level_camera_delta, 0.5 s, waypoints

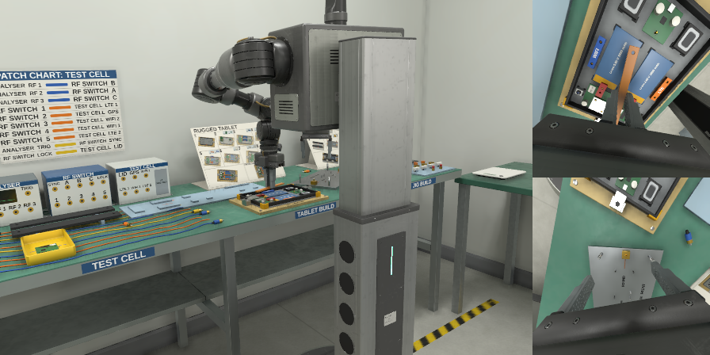R 202 292 1748, 0 100 0, -96 0 28, 100. L 0 363 1542, 0 100 0, 77 0 -64, 13. Base. Camera 434, -1 21 98, 100 4 0

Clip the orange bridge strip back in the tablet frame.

R500500499 L536525521500532500488 B500500500
